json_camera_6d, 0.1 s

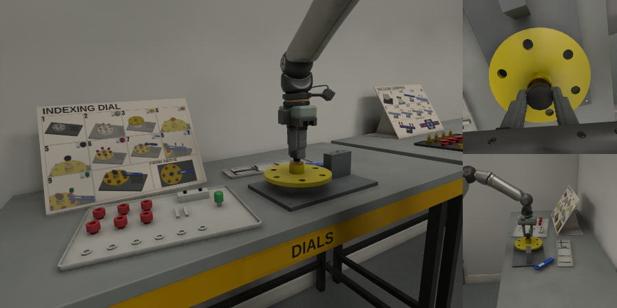R 171 -5 676, 6 97 22, 27 19 -94, 34. Camera 260, -6 -97 -22
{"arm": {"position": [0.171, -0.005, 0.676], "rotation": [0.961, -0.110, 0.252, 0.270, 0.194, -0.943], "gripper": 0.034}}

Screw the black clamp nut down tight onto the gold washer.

{"arm": {"position": [0.172, -0.003, 0.677], "rotation": [0.979, -0.018, -0.205, -0.196, 0.222, -0.955], "gripper": 0.024}}
